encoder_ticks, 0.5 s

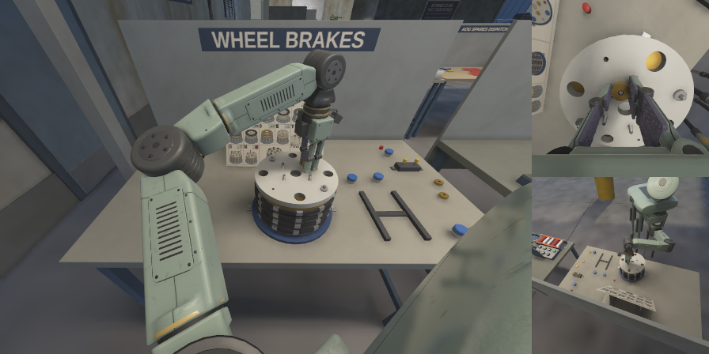R joints 6 108 73 88 71 107 1, 538 -409 177, 0 0 -100, -99 17 0, 27. Torso joints 618. Base. Head -34 40. Camera 226 -48 508, 63 -43 -64, -56 -83 0
2112,3280,2881,3050,2861,3261,2055,27,618,0,0,2048,1657,2503

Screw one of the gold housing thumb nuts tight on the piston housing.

2113,3282,2880,3046,2859,3263,2779,21,618,0,0,2048,1658,2504
